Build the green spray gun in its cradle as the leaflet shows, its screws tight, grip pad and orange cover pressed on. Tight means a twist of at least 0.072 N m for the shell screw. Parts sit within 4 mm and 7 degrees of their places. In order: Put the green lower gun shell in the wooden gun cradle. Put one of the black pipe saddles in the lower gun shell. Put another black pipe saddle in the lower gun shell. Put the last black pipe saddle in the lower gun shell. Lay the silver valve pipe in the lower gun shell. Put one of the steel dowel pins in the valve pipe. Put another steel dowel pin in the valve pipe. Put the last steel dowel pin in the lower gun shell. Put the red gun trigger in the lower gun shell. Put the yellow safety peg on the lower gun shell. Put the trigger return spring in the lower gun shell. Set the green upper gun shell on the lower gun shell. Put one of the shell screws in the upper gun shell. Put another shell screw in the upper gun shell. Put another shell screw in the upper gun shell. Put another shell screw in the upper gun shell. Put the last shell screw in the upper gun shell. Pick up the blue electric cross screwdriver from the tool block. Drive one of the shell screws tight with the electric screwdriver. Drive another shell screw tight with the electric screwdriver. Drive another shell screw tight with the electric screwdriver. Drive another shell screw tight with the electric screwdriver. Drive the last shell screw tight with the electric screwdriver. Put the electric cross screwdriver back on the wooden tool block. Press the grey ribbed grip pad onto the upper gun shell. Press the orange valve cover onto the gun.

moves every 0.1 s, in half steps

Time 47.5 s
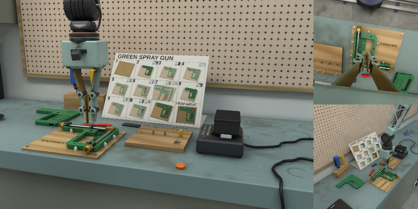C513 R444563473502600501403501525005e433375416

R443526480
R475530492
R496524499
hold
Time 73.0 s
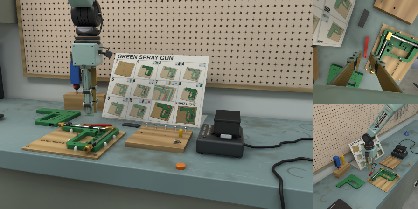C513 R439566511500600500499500400034e429394432

R500520500500488500500
R500516500
hold
hold
hold
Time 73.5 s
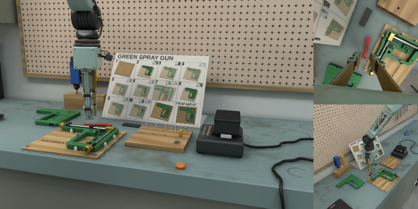C513 R439569511500600500502500400034e429396434

hold
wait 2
R502522501500500500487
R502542501
R502548501
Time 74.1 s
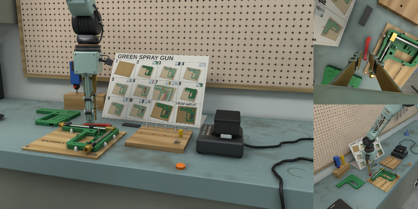C513 R439574512500600499502499400022e429399435

R501530498
R501514498
hold
hold
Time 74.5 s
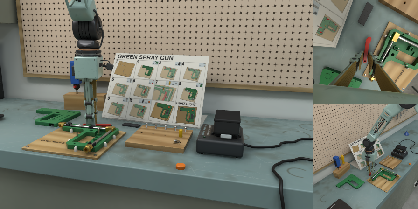C513 R439577511500600499502499400021e430402437

R499498502501500498479
hold
R498500499500500500500
hold
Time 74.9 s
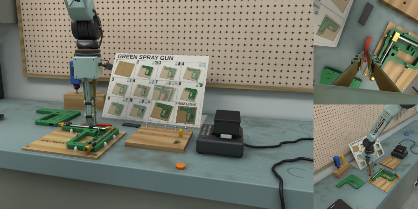C513 R439577512500600500502500400014e429401437

hold
hold
R500486500
R500472500500502500500
R501466498500514500500
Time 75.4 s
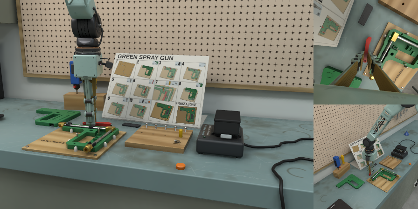C513 R439574511500600500501500400014e429399436

R501472498500526500500
R502478494500534500500
R504476490500538500500
R505478486499540502500
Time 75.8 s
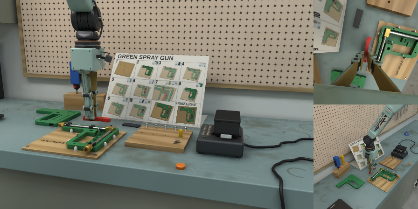C513 R439569510500600501479501402014e429395433

R507482483499540502500
R507484477497540500500
R508488473498538499500
R509490471498538499500
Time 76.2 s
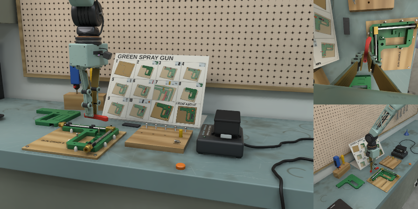C513 R441565506500600500452500412014e430391430

R511494467500540500500
R511494467499540502500
R512492465497540500500
R513494467497538500500
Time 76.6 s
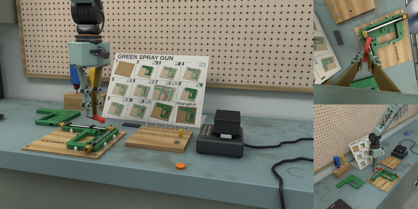C513 R443564499500600501429500429014e432387426

R512498465497538500500
R511496467498540499500
R511494467498540499500
R511494467498540499500
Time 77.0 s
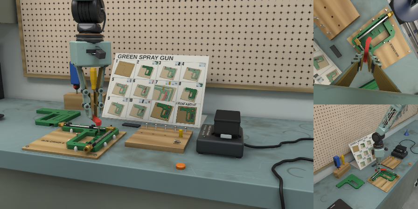C513 R445563492500600500412500452014e433383423

R511496467499538502500
R511496467499538502500
R512494465498540499500
R513496467498540499500
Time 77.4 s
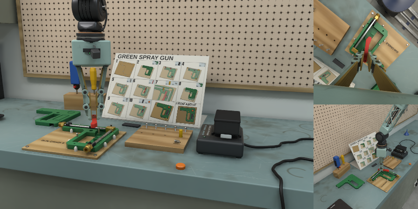C513 R448562485500600501402500479014e435380420

R511498467497540500500
R509502471499538502500
R508506475498538499500
R507512483498536499500
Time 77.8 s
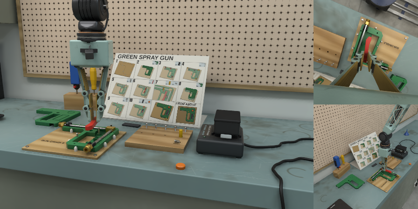C513 R450563479500600500400500507014e437378418

R504516490498534499500
R501518496500524500500
R500518497500514500500
hold
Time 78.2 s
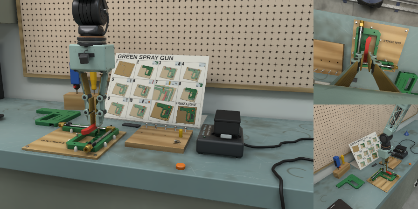C513 R450566478500600500403500525014e438380419

R500504500
hold
hold
hold
hold
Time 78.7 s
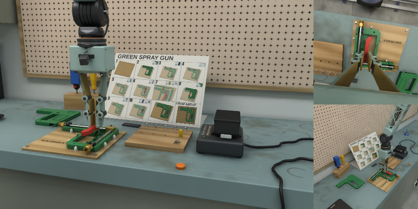C513 R450567478500600500403500525014e438380419

hold
R500504500
R500508500
R500516500
R498522499
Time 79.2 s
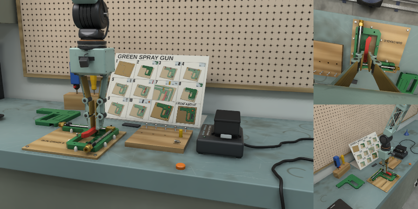C513 R450569478500600500403500525014e438381420

R500526500
R500524500
R500514500
hold
